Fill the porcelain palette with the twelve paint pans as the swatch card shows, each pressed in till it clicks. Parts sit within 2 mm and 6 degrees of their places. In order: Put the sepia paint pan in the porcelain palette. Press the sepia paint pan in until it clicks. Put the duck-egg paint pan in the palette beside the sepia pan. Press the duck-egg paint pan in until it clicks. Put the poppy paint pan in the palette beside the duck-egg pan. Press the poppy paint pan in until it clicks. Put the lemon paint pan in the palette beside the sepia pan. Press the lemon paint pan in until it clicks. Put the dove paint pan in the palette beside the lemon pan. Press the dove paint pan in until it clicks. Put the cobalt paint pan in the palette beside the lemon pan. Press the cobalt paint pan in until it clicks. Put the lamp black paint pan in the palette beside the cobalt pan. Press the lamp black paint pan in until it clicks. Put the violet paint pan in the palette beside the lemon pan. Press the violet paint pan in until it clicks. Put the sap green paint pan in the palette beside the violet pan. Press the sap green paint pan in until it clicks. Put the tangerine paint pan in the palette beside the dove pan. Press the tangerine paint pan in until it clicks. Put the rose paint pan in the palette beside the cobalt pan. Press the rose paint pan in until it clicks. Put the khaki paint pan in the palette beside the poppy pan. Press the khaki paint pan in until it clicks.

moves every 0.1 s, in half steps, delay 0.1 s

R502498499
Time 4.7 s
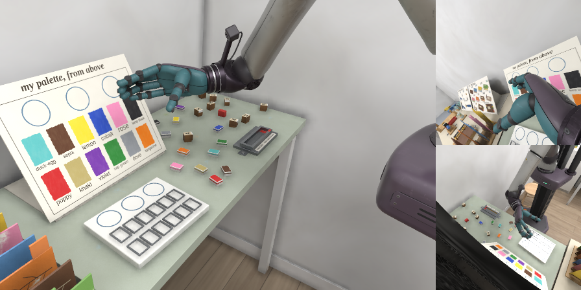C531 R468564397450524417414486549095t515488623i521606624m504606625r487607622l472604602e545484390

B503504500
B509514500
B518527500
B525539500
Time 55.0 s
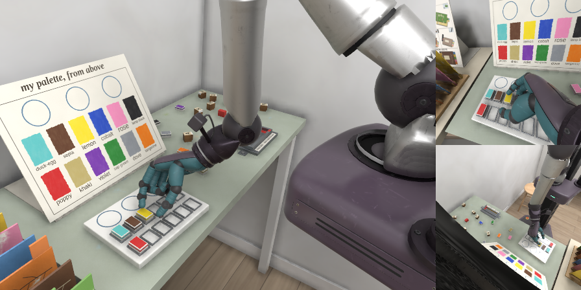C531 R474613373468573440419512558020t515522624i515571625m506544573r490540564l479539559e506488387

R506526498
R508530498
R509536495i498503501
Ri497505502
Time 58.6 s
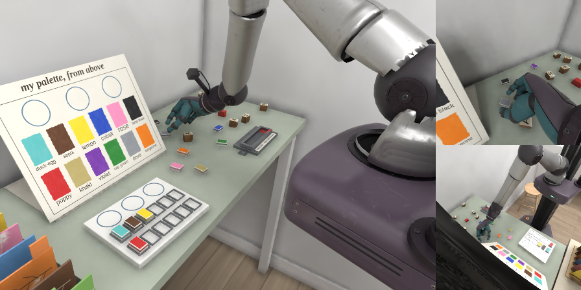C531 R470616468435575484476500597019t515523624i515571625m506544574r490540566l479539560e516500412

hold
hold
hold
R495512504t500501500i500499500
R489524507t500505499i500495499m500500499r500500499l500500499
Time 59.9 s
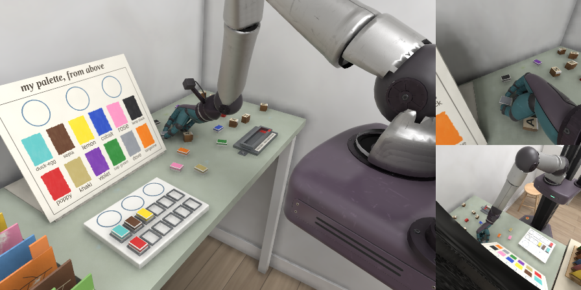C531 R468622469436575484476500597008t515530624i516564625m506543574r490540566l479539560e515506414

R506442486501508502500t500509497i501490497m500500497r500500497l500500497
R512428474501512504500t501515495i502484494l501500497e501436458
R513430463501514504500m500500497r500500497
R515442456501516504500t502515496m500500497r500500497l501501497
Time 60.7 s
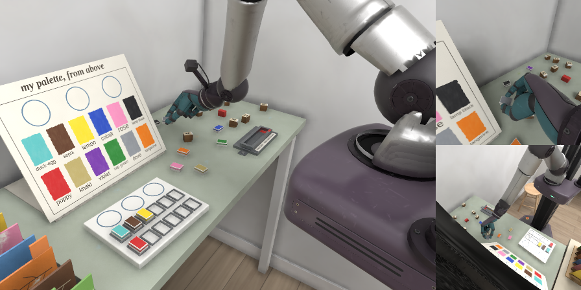C531 R471606460432573493489498599005t515532624i515561625m506544569r490540561l479540555e514490402

R519478435501516502500m500500497r500501497l500500498
R520480428501518502500e479476437
R520484422501518504500m500500497l500501498e475480432
R521486418499520502500e476482428
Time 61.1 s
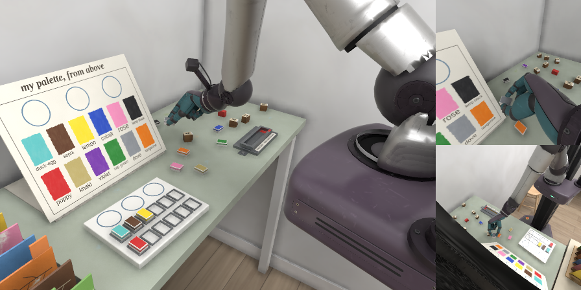C531 R474601448431572501500498600005t515532624i515561625m507544565r490541557l479540552e511484389

R521488418499520502500m500501498r499501499l500501499
R520490416499520502500
R520494416501518502500
R519496418500518500500r500502499l500501500
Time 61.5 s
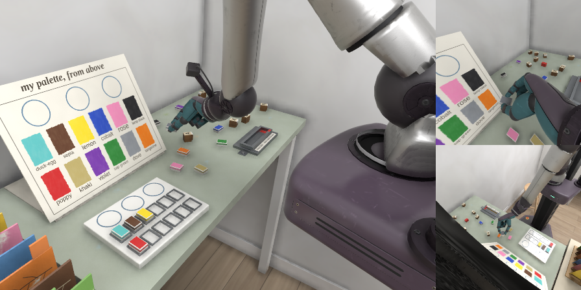C531 R477600436430571508510498599006t515532624i515561625m507545563r490542556l478541551e508482380

R520496420500518500500
R518498422500516500500
R517500425500516500500
R516502429500516500500
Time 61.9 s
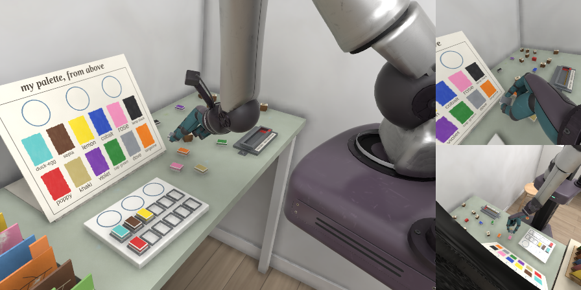C531 R480599422431571516521498598006t515532624i515561625m507545563r490543556l478542551e506480368

R516502429498516501500e494500431
R516504431498516501500
R515504434498516501500
R514506436499514498500
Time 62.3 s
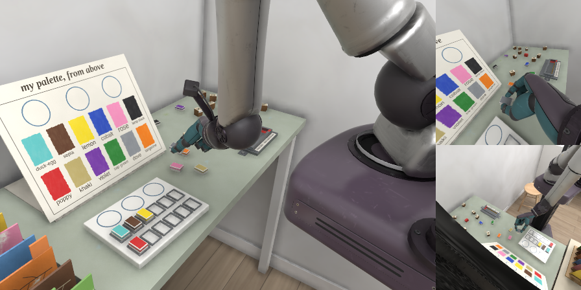C531 R483600409433571522531499595006t515532624i515561625m507545563r490543556l478542551e505480354

R514506436499516498500
R514508436498516499500
R514510436498516499500
R514514438498516499500
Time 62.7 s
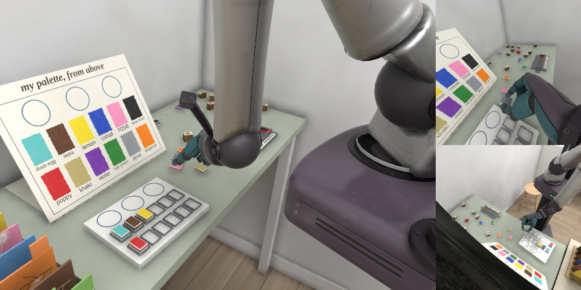C531 R485601398436572528540499592006t515532624i515561625m507545563r490543556l478542551e505480346

R514518436497518497500
R514524436497520497500
R513534441497520497500
R512544445497520497500
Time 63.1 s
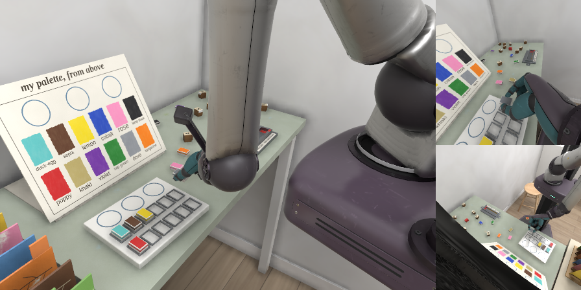C531 R487604388441573534549500587006t515532624i515561625m507545563r490543556l478542551e504482340

R510550460497516497500
R507550473497512497500
R505536488
R503520495
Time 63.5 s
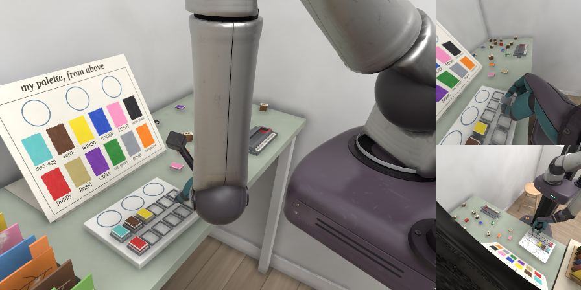C531 R488612381445575538556500583006t515532624i515561625m507545563r490543556l478542551e500488338

R502506499
hold
hold
hold
R502508499500502500500
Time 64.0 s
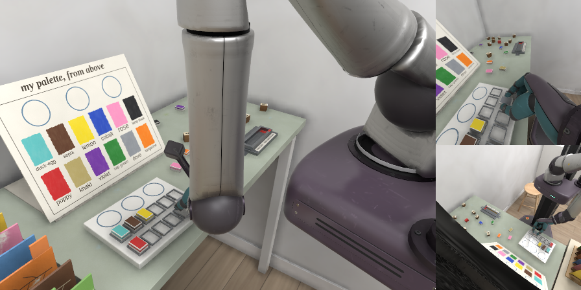C531 R488614381446575538557500582006t515532624i515561625m507545563r490543556l478542551e498491338

R501516498
R501518498
R501514498t501512496i502489497
R502508499t500504499i500496499
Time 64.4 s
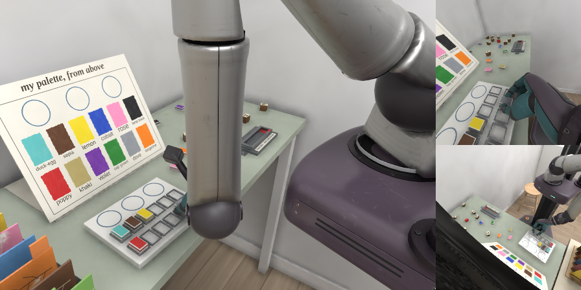C531 R488617380446575538558500581006t515532624i515561625m507545563r490543556l478542551e497493337

Rt500499500i500501500
Rt500496500i500503500
Rt500495500i500504500
hold
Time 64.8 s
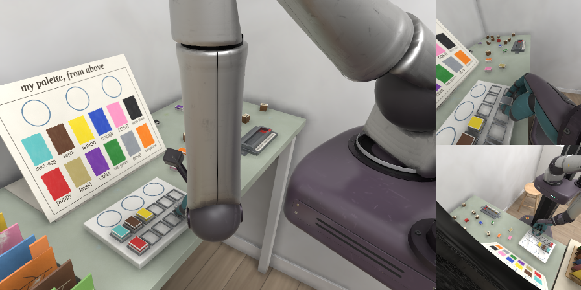C531 R488618380446575538558500581010t516530624i515565625m507545563r490543556l478542551e496494337

Ri500502500
hold
R502496501i500501500
R502480501497500503500
R500462500491500507500t500499500m500500501r500499501l500500501e529454507
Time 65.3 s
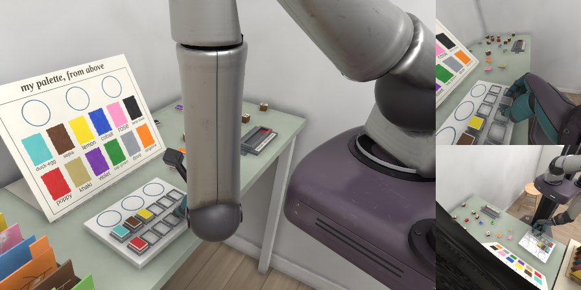C531 R488617380446575538558500581013t515527624i515566625m507545563r490543556l478542551e497493337

R491464484487500512500i500501500m500499505r500498504l501498503e532448510
R484480471481500514500m500498507r500499503l501497504e526462505
R486504471484500511500t500499500i500502500m500498508r500498506l500499504e509488502
R494518485m500500505r500499504l500499502
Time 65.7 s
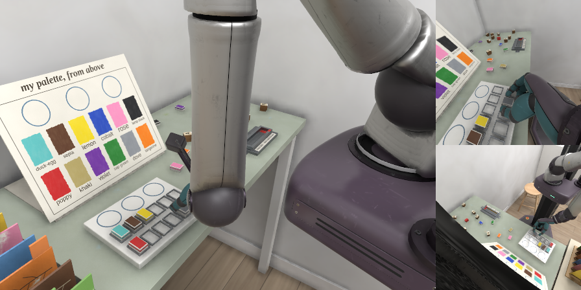C531 R487613378442575533558509581014t515526624i515567625m507543567r490542559l479540554e501487338

R501526496t500499501m500501504r500500504l500500502
R504526499m500500502r500500502
R503530497m500500502r500500502l501500502
R503534497498500501500i498504502r500500502
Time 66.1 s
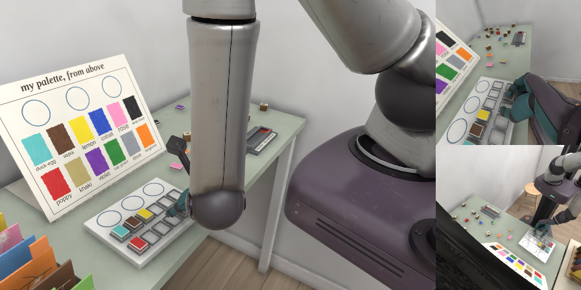C531 R486615376441574532558512581014t515525625i517565624m507543573r490541564l478540557e499489337

Ri497506503r500500502l500500502
R498524492i496509504l500500502
R493498491i495512504
R490476492i494514504
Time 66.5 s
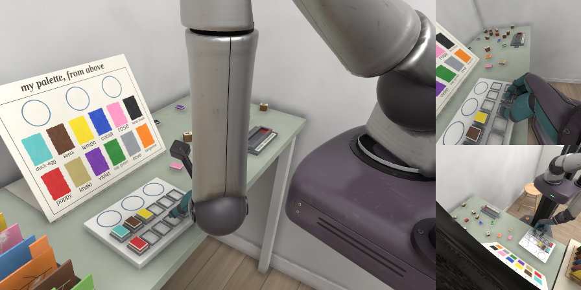C531 R487616377440573534558511580012t515525625i519561623m507543574r490541566l478539559e499490337

R491472496i494514502
Ri494510500
Ri500499499
R502496501i501494499
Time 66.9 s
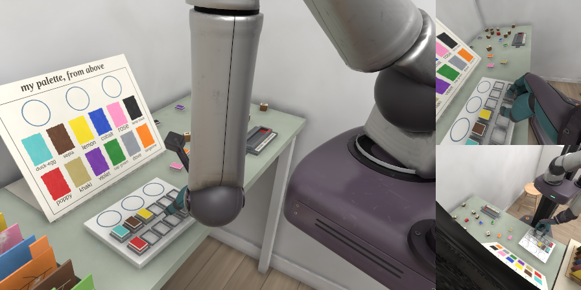C531 R485612376441574531558513581019t515525625i513576627m507543574r490541566l478539560e502485339

hold
Ri501496499
hold
R502496501t500495500i501504500
R504478507t500494500i500506500
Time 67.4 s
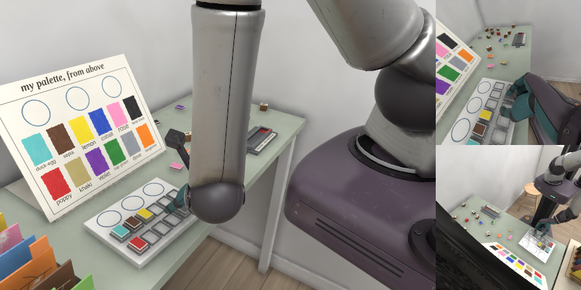C531 R485612376440574531558513581016t515525625i515569625m507543574r490541566l478539560e502485339

R507458519
R514444552502500499500
R522442589503500497500
R528452619505500496500
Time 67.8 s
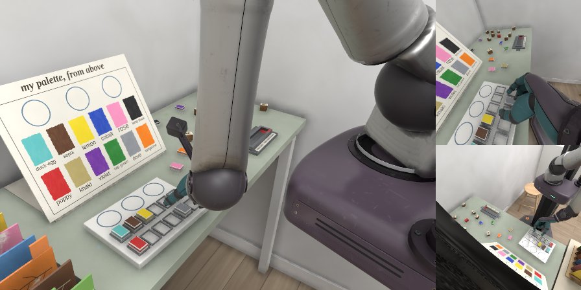C531 R486606381441574531558513581025t515519625i515575625m507543574r490541566l478539560e508477344

R532466630
R534478630503500497500
R532486626503500497500
R531490622503500497500
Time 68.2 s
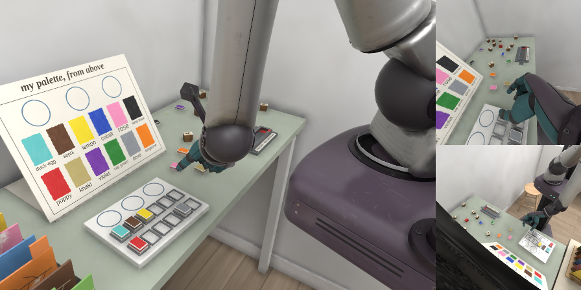C531 R490600400442575532558510581025t515519625i515575625m507543574r490541566l478539560e510474352

R531494620504500499500e498508561
R531496622504500499500
R532498624506500498500
R533500628505500496500
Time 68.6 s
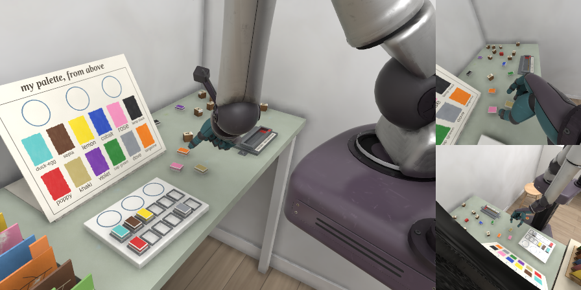C531 R496599424443575534558508581025t515519625i515575625m507543574r490541566l478539560e511475367

R535504634
R537508643503500497500
R541514649503500497500
R542522652505500496500
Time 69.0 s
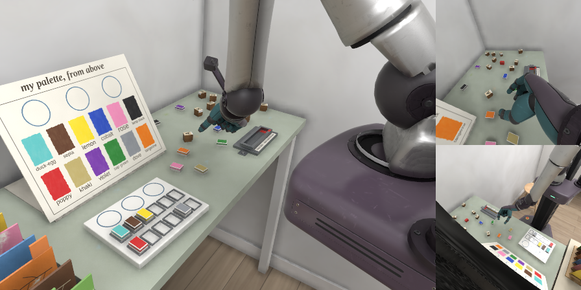C531 R500600444444575535558505582025t515519625i515575625m507543574r490541566l478539560e512477378

R538534647505500496500
R534550632505500496500
R528564609
R517568576
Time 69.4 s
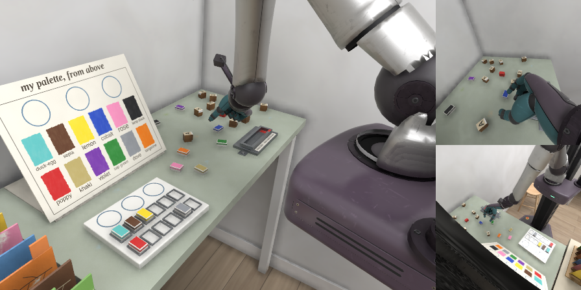C531 R507607471446576537557501582025t515519625i515575625m507543574r490541566l478539560e514489401

R509562547502500499500e488568547
R502540522
R500520508
hold
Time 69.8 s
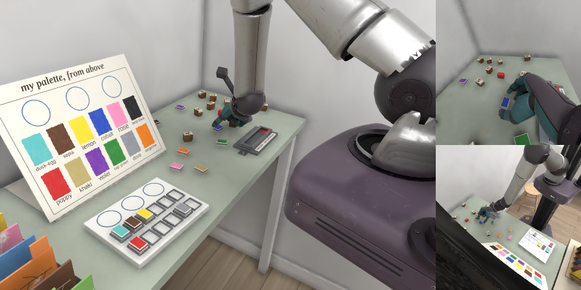C531 R508616480446576537557500582025t515519625i515575625m507543574r490541566l478539560e513498407

R502502499
R502500499
hold
hold
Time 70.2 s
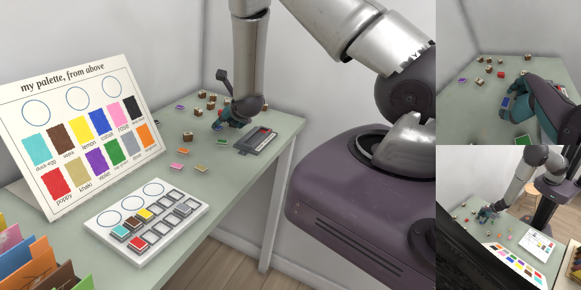C531 R508617480446576538557500582025t515519625i515575625m507543574r490541566l478539560e513498407

R502510506t500501500i500498500
R499522511t500503500i500499500
R501528510500498500500t500508499i500495499
R502524506t500506500i500495500
R502514501t500505500
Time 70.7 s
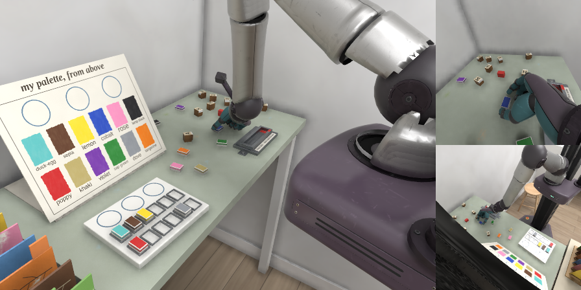C531 R508620481446576538557500582021t515522625i515573625m507543574r490541566l478539560e512501409

R502508499t500504500i500496500
Ri500495500
R501498498t500506499i501494499r500500499
R501486498t501512497i502488497m500500497r500500497l500500497
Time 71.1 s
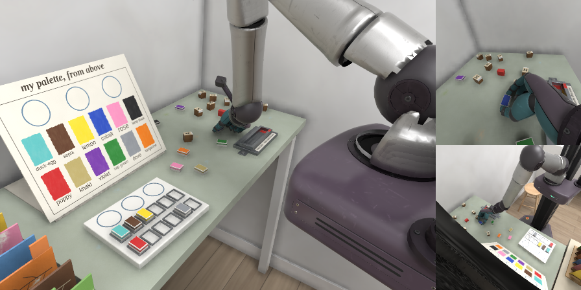C531 R508622482446575537557500582014t515527625i515569626m507543574r490541566l478539560e512503410

R501470496500498500500t501517495i502483495l501500497
R497446488500492500500i502484495m500500497r500500497
R494428477500486500500t501517495i502483495m500500497r500500497l501501498
R488424456501476502500m500500497l501500498
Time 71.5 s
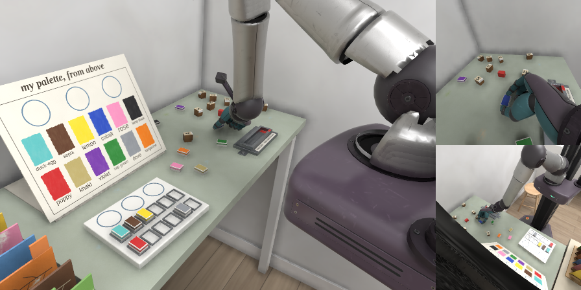C531 R508616481445576536555500584012t515528624i515567625m507543571r490541563l479539557e515496407

R483430438501466502500m500500497r500500497l500500498
R476442420500458500500m500500497r500500497l500500498
R468452407500452500500e538442479
R462462390500448500500m500500497r500501497l500501498
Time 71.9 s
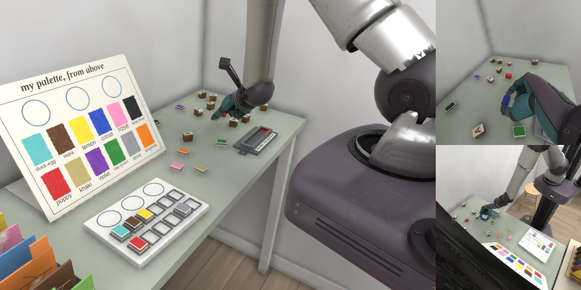C531 R504605470439576525538500593012t515528624i515567625m507543567r490540559l479540554e523483404

R458472379501444502500
R456480369499442502500
R454484363498440501500m500501498r499501499l500501499
R451488360498440501500
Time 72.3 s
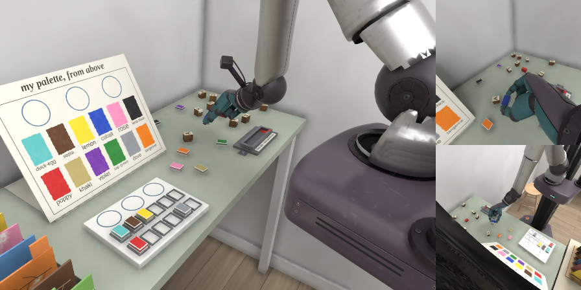C531 R496600448435575504506500600012t515528624i515567625m507543564r490541557l479541552e527477400

R449492360500440500500e496490478
R449498360501440502500e486496479
R449502360501440502500
R449506360498440501500
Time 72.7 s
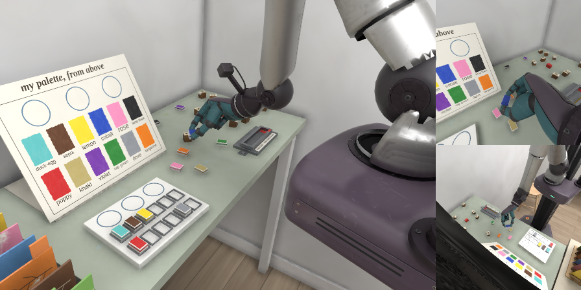C531 R488599424437576482472500596012t515528624i515567625m507544563r490542557l478542552e525476397

R451512360498438501500
R450520362500438500500
R451528366500436500500e456530489
R455544382500440500500e445546496
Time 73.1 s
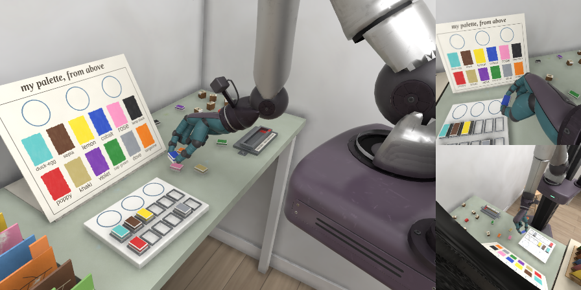C531 R479602399448576461440500580012t515528624i515567625m507544563r490542557l478542552e520478394

R463556404498448501500e443558505
R479560437498464501500
R489552466499480502500
R499534488501492502500
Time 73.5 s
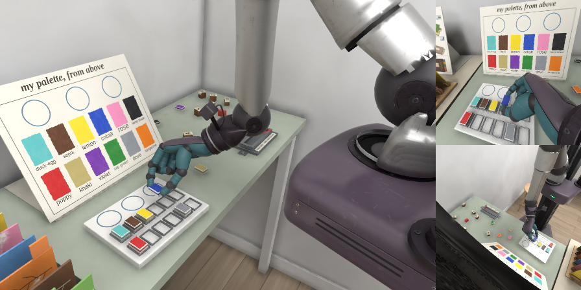C531 R474611383461575447420500559012t515528624i515567625m507544563r490542557l478542552e511488396

hold
hold
R502500499
hold
